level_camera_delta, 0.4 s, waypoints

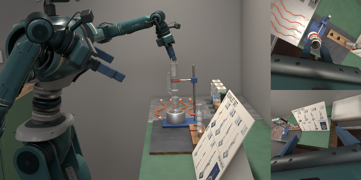R -63 133 941, 76 53 37, 26 27 -93, 110. L 171 228 1821, 32 94 7, 21 0 -98, 25. Base. Camera 580, -1 20 98, 100 6 0

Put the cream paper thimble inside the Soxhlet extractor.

R500500500 L499509501500500500499 B500500500
